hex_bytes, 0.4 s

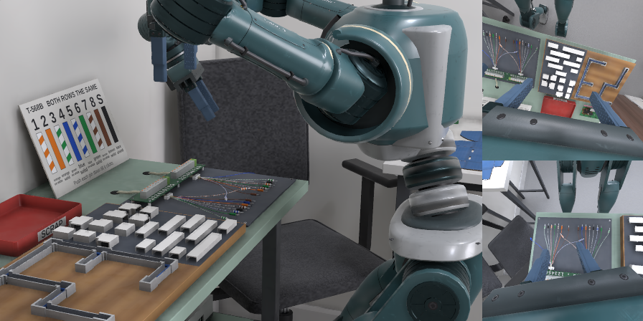R -62 394 1633, 52 85 -4, -9 1 -100, 51. L -109 250 1339, 0 100 0, -35 0 -94, 110. Base. Camera 1376, 0 29 96, 100 -1 0

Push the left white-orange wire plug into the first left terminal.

6C1837AF396AA57641E73800800800800800800000800800800
